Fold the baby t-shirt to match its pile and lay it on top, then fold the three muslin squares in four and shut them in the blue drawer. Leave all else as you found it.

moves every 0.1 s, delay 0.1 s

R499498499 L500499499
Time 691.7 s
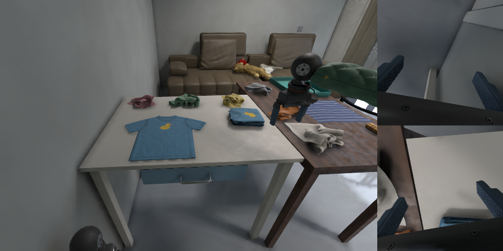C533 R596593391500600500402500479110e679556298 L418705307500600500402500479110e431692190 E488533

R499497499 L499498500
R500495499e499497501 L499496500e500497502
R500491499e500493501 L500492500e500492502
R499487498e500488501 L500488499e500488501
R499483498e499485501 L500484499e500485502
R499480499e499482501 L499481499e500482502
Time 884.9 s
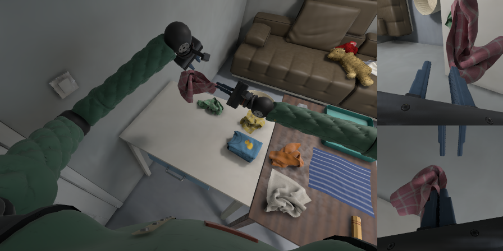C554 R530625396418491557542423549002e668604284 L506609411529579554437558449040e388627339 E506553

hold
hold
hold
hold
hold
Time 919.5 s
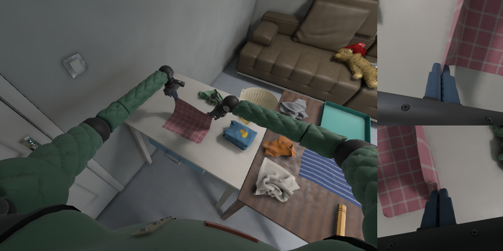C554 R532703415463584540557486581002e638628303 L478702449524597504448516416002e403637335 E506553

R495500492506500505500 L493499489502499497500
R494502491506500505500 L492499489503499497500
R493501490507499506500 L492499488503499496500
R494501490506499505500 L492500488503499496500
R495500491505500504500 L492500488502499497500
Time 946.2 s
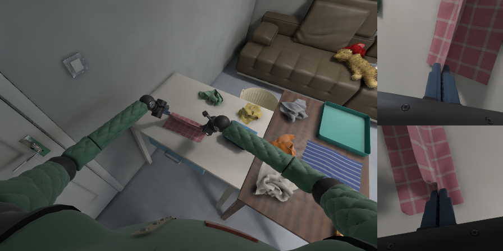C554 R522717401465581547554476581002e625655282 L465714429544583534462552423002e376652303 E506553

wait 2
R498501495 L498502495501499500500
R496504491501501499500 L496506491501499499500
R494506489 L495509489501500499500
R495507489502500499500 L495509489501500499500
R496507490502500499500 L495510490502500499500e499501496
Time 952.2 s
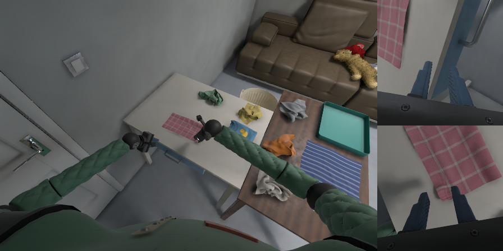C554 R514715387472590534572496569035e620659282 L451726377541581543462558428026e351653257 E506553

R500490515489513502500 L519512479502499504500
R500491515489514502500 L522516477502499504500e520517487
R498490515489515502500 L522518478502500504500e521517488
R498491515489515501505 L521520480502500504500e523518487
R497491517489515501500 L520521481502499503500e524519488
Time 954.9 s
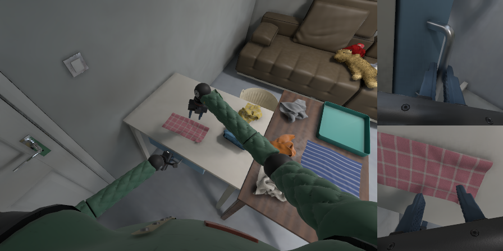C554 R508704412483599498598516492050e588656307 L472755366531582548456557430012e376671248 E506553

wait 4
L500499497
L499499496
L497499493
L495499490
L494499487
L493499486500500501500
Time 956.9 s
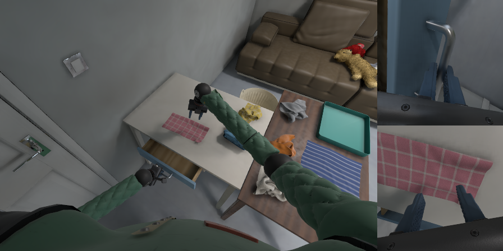C554 R508704412483599498598516492050e588656307 L455755339527587542454550427012e359661230 E506553

L481499467496500503500e483486490
L482499469496500503500e484487491
L484500473496501503500e487489493
L487500477497501503500e490491496
L491500483e492493499
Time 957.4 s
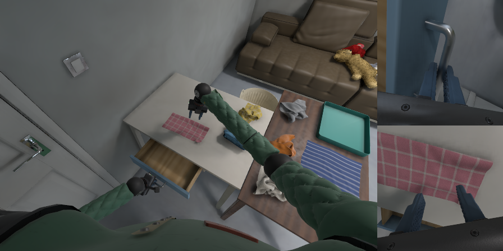C554 R509704412483599498598516492050e588656308 L447755326524590537452544424012e352655224 E506553

L494500488498500502500
L497500492
hold
hold
hold
L498500494
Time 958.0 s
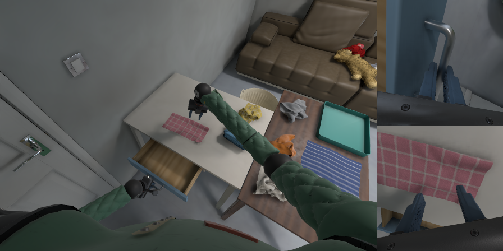C554 R509704412483599498598516492050e588656308 L445755324523590536452543423012e351653223 E506553

L496500491
L494500488
L492500485498501502500
L491500483
L490500482498500502500
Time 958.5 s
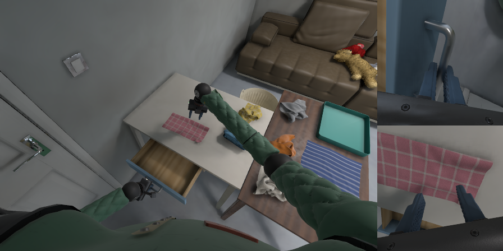C554 R509704412483599498598516492050e588656308 L442755319522591535452542423012e348651221 E506553

L490500482
L491500483
L493500486498501501500
L495500489
hold
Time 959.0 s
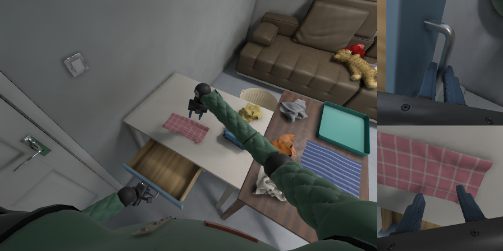C554 R509704412483599498598516492050e588656308 L439755314522592534451540422012e346648217 E506553

hold
L499500496
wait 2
L498500494
L496500491499500502500
L494500488e494495502
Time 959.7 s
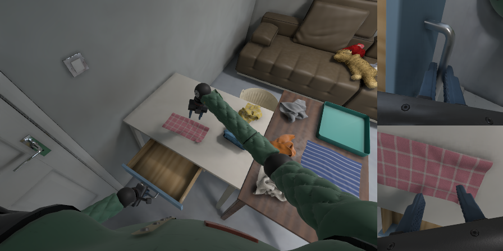C554 R509704412483599498598516492050e588656308 L438755313522592533451540422012e345647217 E506553

L492500485e492493502
L491500483498501502500e492492499
L490500481e493491497
L490500482
L491500483498500502500
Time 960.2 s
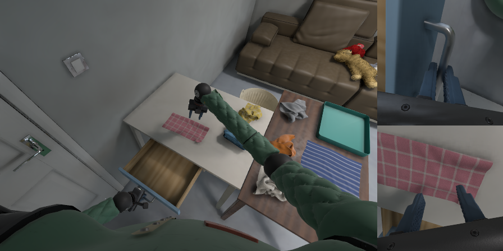C554 R509705412483599498598516492050e588656308 L434755306520592532451538422012e342643214 E506553

L493500486
L495500490
L496500490498501501500
hold
hold
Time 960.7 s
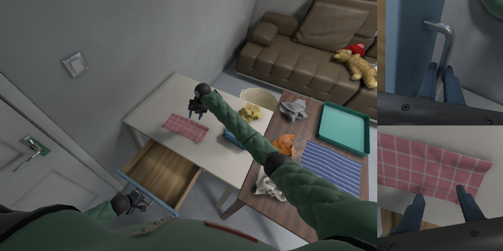C554 R508705412483599498598516492050e588656307 L432755304520593531451537421012e340641212 E506553

L498500494498501501510
L499500496
L500500497
L502498501500500501506
hold
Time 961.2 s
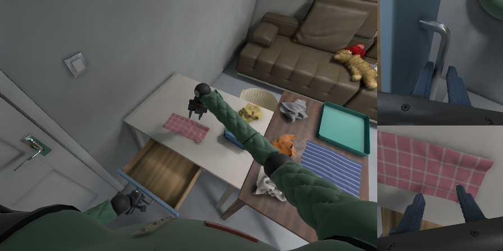C554 R509704413484599498598516492050e589656308 L433756304519593530450536421028e341642214 E506553

hold
L500495499
L499491497
L497485494
L496481493
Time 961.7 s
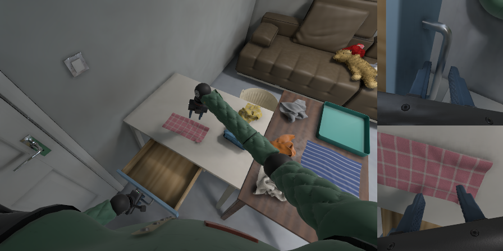C554 R509705412483599498598516492050e588656308 L432753303519593530450536421028e340641213 E506553

L497477493
L499478495e488487505
L500485497e491492507
L500494499e496498505
Le500501503
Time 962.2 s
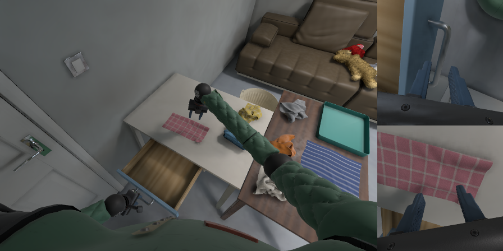C554 R509704413483599498598516492050e589655308 L431744301519593530450536421028e335634213 E506553

hold
L501497500
L502486503500502501500
L504474507500505502504
L508467514501509503500
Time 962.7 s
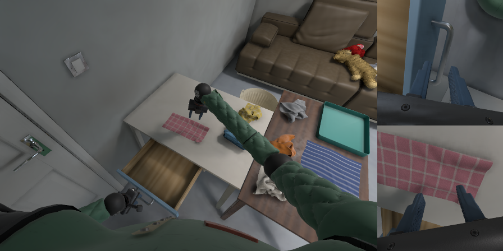C554 R509704413483599498598516492050e589656308 L431741302519594530448535422028e334634214 E506553

L510465520501512505507
L512469523501514505500
L513474525501514505500
L515482525501514505500e502508537
L516488527501514505504e507512537
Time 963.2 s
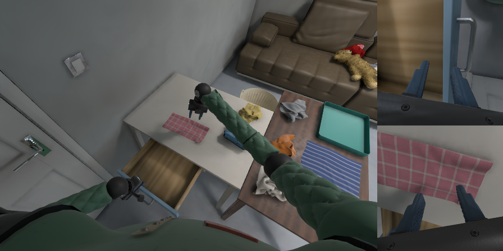C554 R509704412483599498598516492050e589656308 L438725315517595527427531439035e331633231 E506553

L518491532501514505500e512516538
L520492535501515505500
L523492539501516506500
R501499499 L524492542501517506504
R500500500500501500500 L525493544501517506500
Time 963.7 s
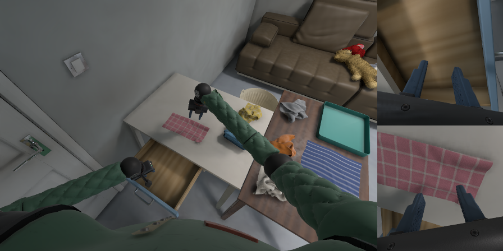C554 R509704412483599498598516492050e589656308 L447722332515596524412524460043e337640247 E506553

R499501502499503500500 L527493546500518506500
R497502504497505499500 L528493548500518505500e528514554
R495504507496507499500 L527493548501518505503e529510553
R494506508495509498500 L527494547501517505500e531509551
R494508509495511497500 L528494547501517505500
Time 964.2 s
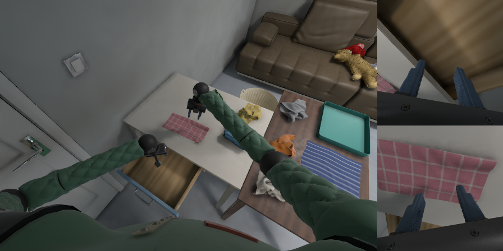C554 R507707415484599495597514483050e584655309 L461719357513597521401515492046e350648272 E506553

R493509510495512497500 L527495545500517505500
R492510511494512497500 L527495545500516505503
R492510511494512497500 L525495541501515504500
R493510511495511496500 L523496537501514503500
R494511509496510496500 L521496535501513503500
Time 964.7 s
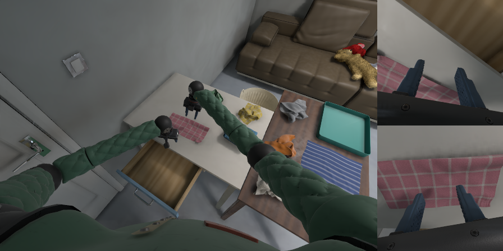C554 R502714421489598486591505459050e570650317 L476717383510598518403506523049e369650298 E506553

R495510507497508497500 L519497530500511503500
R498510505498506498500 L516497525500509502500
R498510502499504499500 L513497521501508501500e519496523
R500510500 L511500515501506501500e516496519
R500510499500501500500 L510504513501505501500
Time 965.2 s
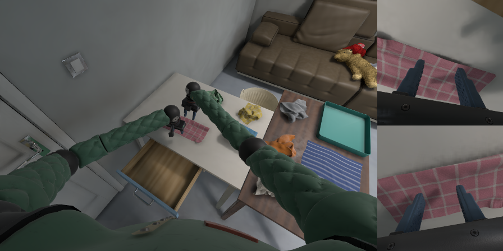C554 R500720423491598483587500450050e563647320 L483717395510598516408503538049e378649308 E506553

R500510498 L509508512501505501500
R499511497 L508513511501505501500
R499511497 L508515510501504501500
R499511496 L507516509501504501500
R499509497 L506515507
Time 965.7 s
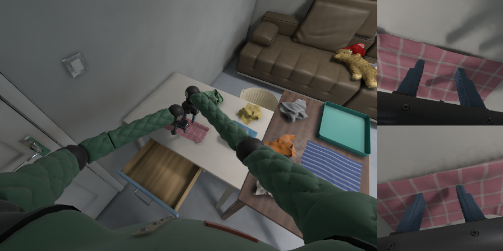C554 R500727423491598483587500450050e561648320 L488725402509598517412500547049e386650314 E506553

R500509496 L505514506500503500500
R501505497 L504510504
R500503497 L503506502
L502503500501501500500
hold
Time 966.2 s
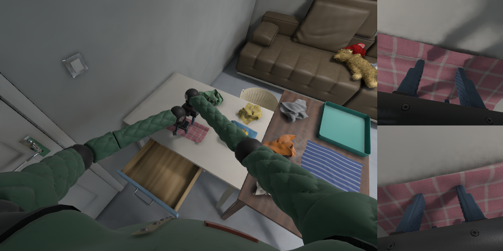C554 R499731422491598483587500450050e559648319 L489730404510598516413500550049e389651314 E506553

R501498499
hold
hold
R501500499 L501500499
R501501499 L501502499
R501503498 L501504499
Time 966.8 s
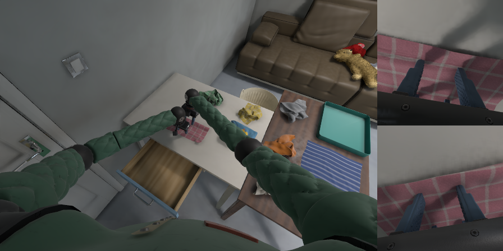C554 R499731422491598483587500450050e559648320 L489731404510598517413500550049e389651314 E506553

R501504498e486495505 L500504499
R501504498501500501497 L500504498
R500502498 L500503499
L501501499
R500501499
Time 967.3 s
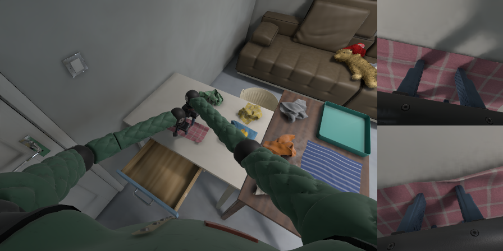C554 R499733422490598484587501450047e558649319 L489733405510598517413500550049e390651315 E506553

hold
hold
hold
R501501499500500501503
hold
hold
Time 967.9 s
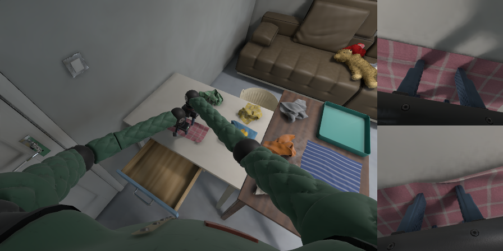C554 R499733423490598484587500450048e558648320 L489733405510598517413500550049e390651315 E506553

R501501498500500500497
R501501498500500500490 L501501499500500501493
R501501498500500500490
R501501498500500501496 L500501499500500500493
R501501498500500501503
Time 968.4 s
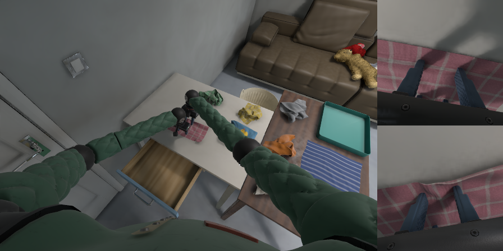C554 R499733423490598483587500450041e557648320 L489733405509598517413500550044e391651315 E506553

hold
R502501498500500500493 L500501499500500500495
hold
hold
hold
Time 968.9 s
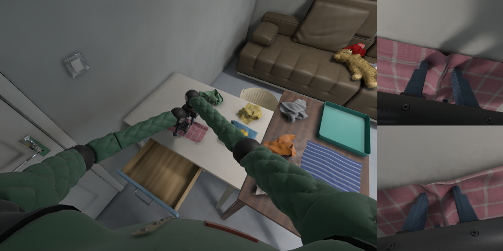C554 R499733423490598483587500450037e558648320 L489733405510598517413500550038e390651315 E506553

R501501498501500500494 L500501498500500501494
hold
hold
R501501498500500501495 L500501499500500500494
hold
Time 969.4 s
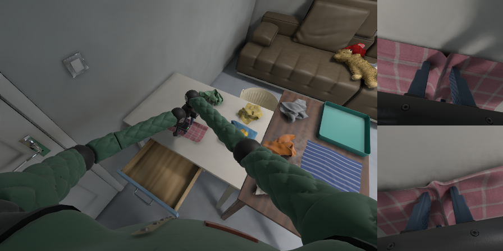C554 R499733423490598484587500450027e558648320 L489733405509598517413500550026e390651315 E506553

hold
R500501498500500500493 L500501499500500500495
hold
hold
R501501498500500500495 L500501499500500500493
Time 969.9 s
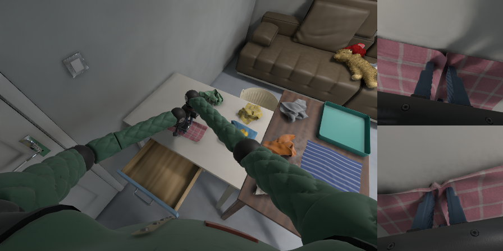C554 R499733423490598484587501450020e558648320 L489733405510598517413500550021e390651315 E506553

hold
hold
R501501498500500501494 L500501499500500501495
hold
hold
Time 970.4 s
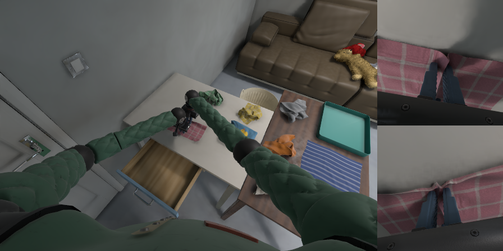C554 R499733423490598484587501450011e558648320 L489733405509598516413500550010e391651315 E506553

R501501498500501500496 L500501499500500500496
hold
R501500498500500500504
R501498498 L501498499
hold
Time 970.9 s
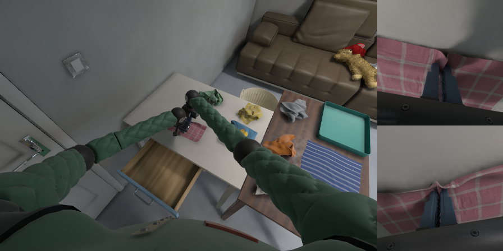C554 R499733423490598484586501450004e558649319 L489733405510598516413500550006e390651315 E506553

hold
hold
hold
R501498499500500500495 L500499499
hold
